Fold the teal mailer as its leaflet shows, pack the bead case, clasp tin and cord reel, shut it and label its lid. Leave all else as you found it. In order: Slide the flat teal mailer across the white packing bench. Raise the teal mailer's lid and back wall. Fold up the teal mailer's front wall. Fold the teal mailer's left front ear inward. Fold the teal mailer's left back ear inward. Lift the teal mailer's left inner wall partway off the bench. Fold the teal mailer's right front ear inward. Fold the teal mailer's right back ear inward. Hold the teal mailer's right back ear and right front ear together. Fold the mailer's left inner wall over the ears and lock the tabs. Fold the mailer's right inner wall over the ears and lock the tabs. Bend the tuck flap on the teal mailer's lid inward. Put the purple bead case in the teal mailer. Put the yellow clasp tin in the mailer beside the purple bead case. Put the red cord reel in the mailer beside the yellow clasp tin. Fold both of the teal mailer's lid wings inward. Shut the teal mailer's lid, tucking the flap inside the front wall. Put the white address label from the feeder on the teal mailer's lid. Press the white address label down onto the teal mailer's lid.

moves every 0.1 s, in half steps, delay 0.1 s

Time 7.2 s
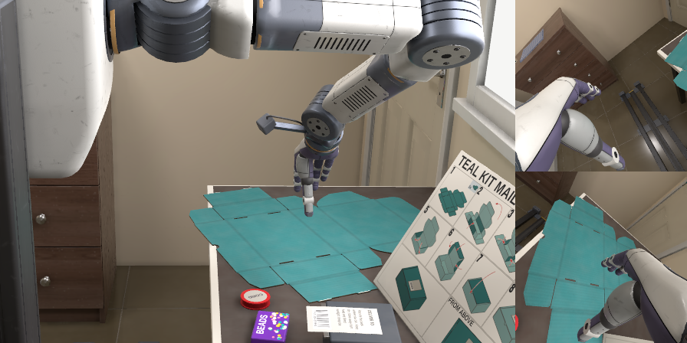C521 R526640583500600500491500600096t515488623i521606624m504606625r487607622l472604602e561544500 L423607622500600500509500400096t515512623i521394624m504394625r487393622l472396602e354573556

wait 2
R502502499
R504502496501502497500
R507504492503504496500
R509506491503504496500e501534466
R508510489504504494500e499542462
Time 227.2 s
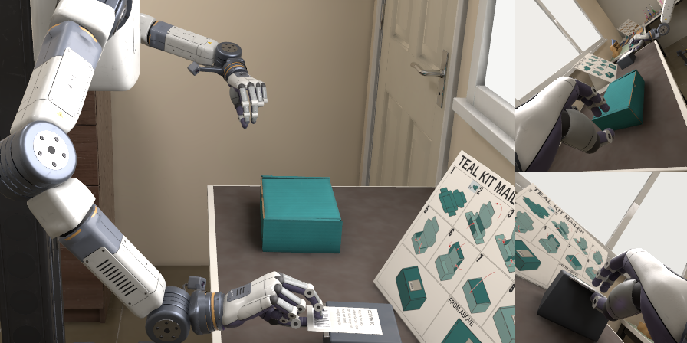C521 R527663517589546499546411499008t515537623i524561625m506559624r490540564l479540558e423600510 L496641706520585451468553578025t515474624i524433626m507433625r490460566l479461559e406592770

Rt500502500i500496500m500495500
Rt500503500i500496500m500495500
Rt500503501i500496501m500495500
Rt500503501i500496501m500499500
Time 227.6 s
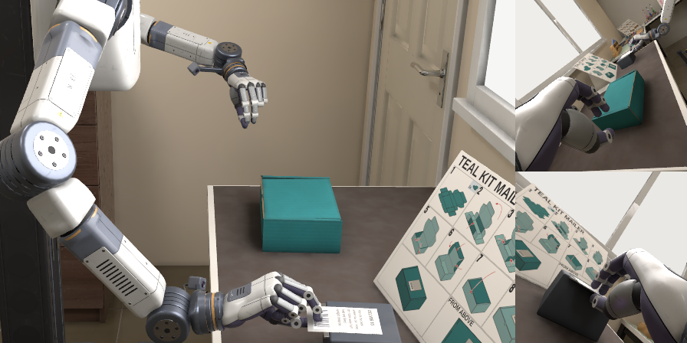C521 R527663517589546498546411499003t515537624i524556625m506554625r490540566l478539560e423600510 L496641706520585451468553578025t515474624i524433626m507433625r490460566l479461559e406592770

Rt499500500i500498500m500498499
Rt500506498i499498498m500496498r500500499l501500499
Rt501511496i499496497m500493497r500500497l501500497
Rt501514494i498495497m499493496
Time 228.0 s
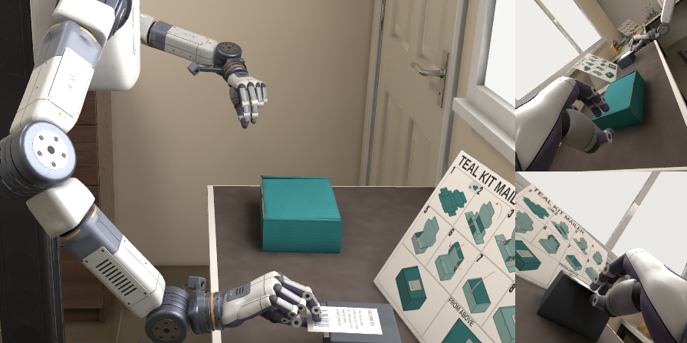C521 R527663517589546499546411499002t515537625i524554626m506553626r490540566l478539560e423600510 L496641706520585451468553578025t515474624i524433626m507433625r490460566l479461559e406592770

Rt501513495i499495498m499492496r500500497l501500497
Rt501511496r500500497l501500498
Rl500500498
Rr500500497l500500498
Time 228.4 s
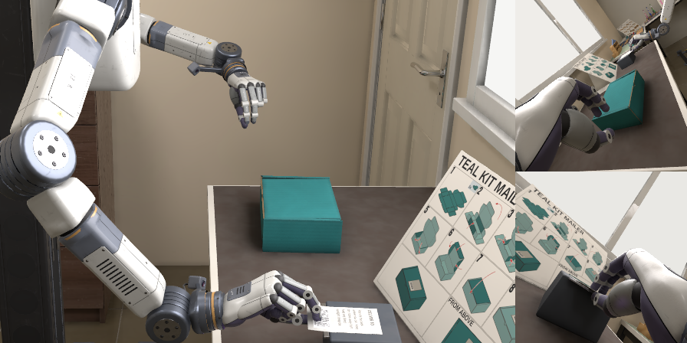C521 R527663517589546498546411499000t515540623i523553625m506553625r490540562l479540556e423600510 L496641706520585451468553578025t515474624i524433626m507433625r490460566l479461559e406592770

Rl500500498
R496504500r500501497l500501498
R489502501l500501498
R485498501
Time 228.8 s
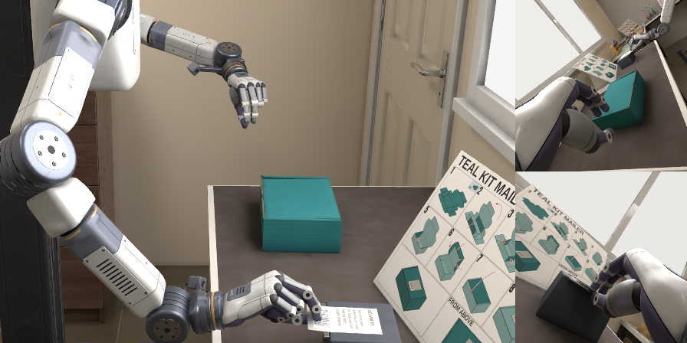C521 R527663517589546498546411499000t515540623i524553625m506553625r490540558l478540553e423600510 L496641706520585451468553578025t515474624i524433626m507433625r490460566l479461559e406592770

R478490500m499491496r500501498l500501498
R472482503
R476470501
R485462501500500496500i499494498r499502499
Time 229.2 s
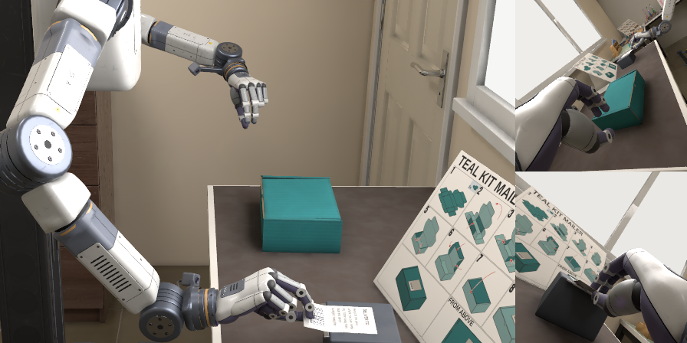C521 R523661517589546498546411499000t515541623i524553625m506552625r490541556l478541551e421596508 L496641706520585451468553578025t515474624i524433626m507433625r490460566l479461559e406592770

R493450499500500491500
R496440502498500487500
R496430502499500485500
R494430510501498484500
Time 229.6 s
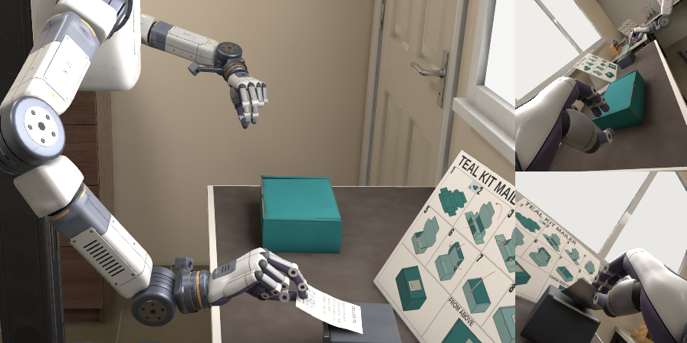C521 R521651517591542498542409500000t515541623i524553625m506551625r490543556l478541551e420589504 L496641706520585451468553578025t515474624i524433626m507433625r490460566l479461559e406592770

R495432522501498484500
R499448547500500487500
R500470573
R499488594500498496500
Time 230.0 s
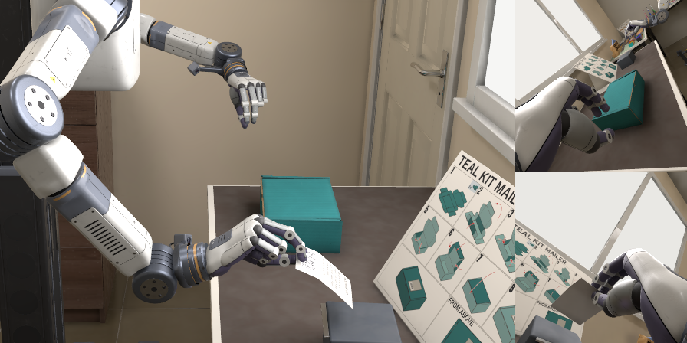C521 R520637521595533499533405500000t515541623i524553625m506551625r490543556l478541551e421582502 L496641706520585451468553578025t515474624i524433626m507433625r490460566l479461559e406592770

R499496601
R498500606500498500500
R498502606
R499500607500498500500
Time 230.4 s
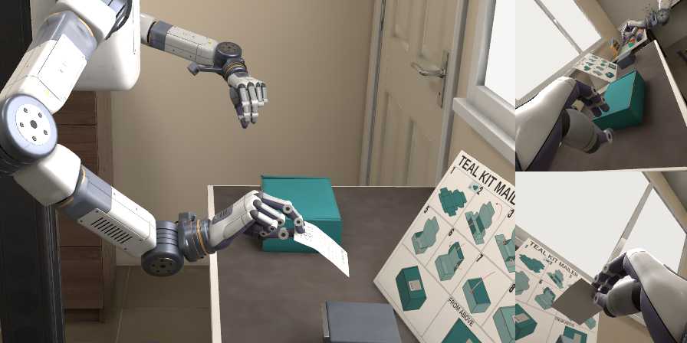C521 R520636544595531499531405500000t515541623i524553625m506551625r490543556l478541551e416594507 L496641706520585451468553578025t515474624i524433626m507433625r490460566l479461559e406592770

R499500607500496500500
R498500606
R498502604
R498502606
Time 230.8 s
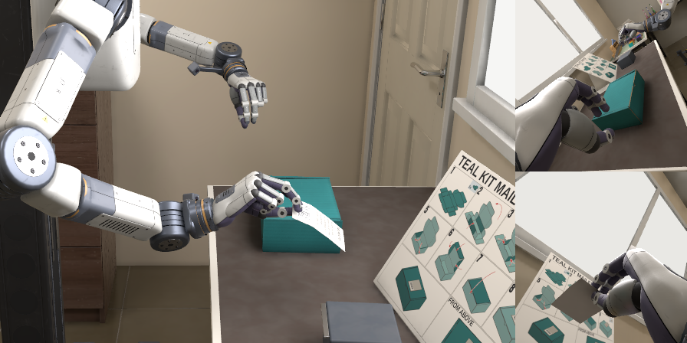C521 R520636564595531500531405500000t515541623i524553625m506551625r490543556l478541551e414604514 L496641706520585451468553578025t515474624i524433626m507433625r490460566l479461559e406592770

R499502607500496500500
R499500607
R499502607
R499502603 L514502482505504502500e519520493
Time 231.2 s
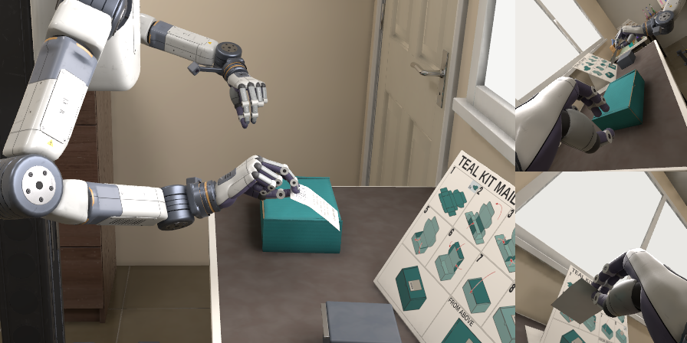C521 R520636586595531501531405501000t515541623i524553625m506551625r490543556l478541551e414618526 L496641706520585451468553578025t515474624i524433626m507433625r490460566l479461559e406592770

R499502603 L541504451516510505500e556550482
R500500600500498500500 L564506426525514506500e592566470
R501502602500496500500 L575506416529516506500e616560465
R500502605t500509497 L575506412529516506500e628550457
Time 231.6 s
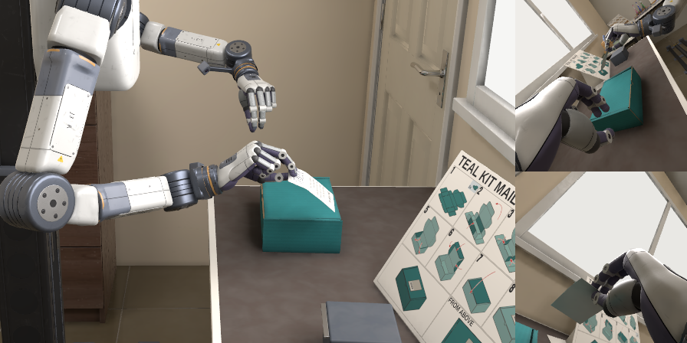C521 R519636607595531501531405501000t515541623i524552625m506551625r490543556l478541551e414630542 L503642698515590458471544585026t515474624i524433626m507433625r490460566l479461559e416601767

R498500606 L573506413529516506500e634542447
R499506601501498502500 L573504413529518506500e635534436
R500522591 L574506415529518506500
R504538567 L574506415529516506500
